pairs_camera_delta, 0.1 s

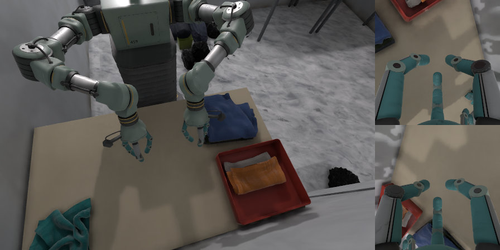R -174 107 683, 9 80 60, -26 -56 79, 33, tips 0 -24 146, 21 12 147, -21 12 147. L 40 57 718, 8 80 60, 26 56 -79, 32, tips 0 24 146, 21 -12 146, -21 -12 146. Base. Camera 897, 5 -44 -90

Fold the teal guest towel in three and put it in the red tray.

R: position x=+1 y=+0 z=+0 rotation rx=+0.0 ry=-0.1 rz=+0.0 grip=-1 index index_x=+0 index_y=+0 index_z=+0 middle middle_x=+0 middle_y=+0 middle_z=+0 | L: position x=+1 y=+0 z=+0 rotation rx=+0.0 ry=-0.1 rz=+0.1 grip=-1 index index_x=+1 index_y=+0 index_z=+0 middle middle_x=-1 middle_y=+0 middle_z=+0 | base forward=+0 left=-36 turn_left=+0.0
